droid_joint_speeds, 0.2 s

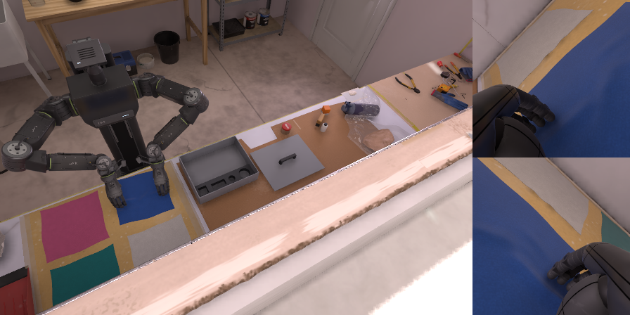R joints 106 35 -122 122 47 -67 106, 490 -92 15, 3 3 -100, 100 -4 3, 66, tips 12 1 105, 18 78 106, 3 81 105, -11 79 103, -23 79 90. L joints 108 34 -124 117 48 -55 95, 511 82 15, 3 -4 -100, -99 15 -3, 67, tips 13 0 105, 18 -78 106, 3 -81 105, -11 -79 102, -23 -81 90. Torso joints 648. Base. Camera 1215 41 1248, -47 31 -83, 46 89 7

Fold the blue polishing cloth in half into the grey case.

[0.00, 0.00, 0.00, -0.01, 0.00, 0.01, -0.01, 0.15, -0.004, -0.099, -0.007, 0.002, 0.046, -0.006, 0.000, 0.016, 0.000, 0.000, 0.011, 0.000, 0.002, 0.013, -0.004, 0.00, 0.00, 0.00, -0.01, 0.01, 0.01, -0.01, 0.17, -0.004, 0.097, -0.003, 0.000, -0.041, -0.007, 0.000, -0.013, 0.000, 0.000, -0.010, 0.000, -0.001, -0.010, -0.003, 0.000, 0.000, 0.000, 0.00]
